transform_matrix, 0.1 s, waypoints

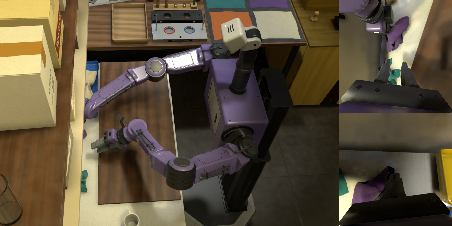R 792 -15 10, 67 18 -72, 26 -97 0, 2. L 619 83 64, 82 -1 -57, -57 1 -82, 31. Base. Camera 494 979 1540, -11 -58 -81, -99 10 6
right matrix: 0.694 0.261 0.672 0.792 0.186 -0.965 0.182 -0.015 0.696 -0.001 -0.718 0.010; gripper: 0.002
left matrix: -0.020 -0.571 0.821 0.619 -1.000 0.015 -0.014 0.083 -0.004 -0.821 -0.571 0.064; gripper: 0.031
base: 0.000 0.000 0.000

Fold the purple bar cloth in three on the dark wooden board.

right matrix: 0.700 0.247 0.670 0.792 0.174 -0.969 0.174 -0.015 0.693 -0.005 -0.721 0.008
left matrix: -0.020 -0.574 0.818 0.620 -1.000 0.015 -0.014 0.083 -0.004 -0.818 -0.575 0.063
base: 0.000 0.000 -0.001
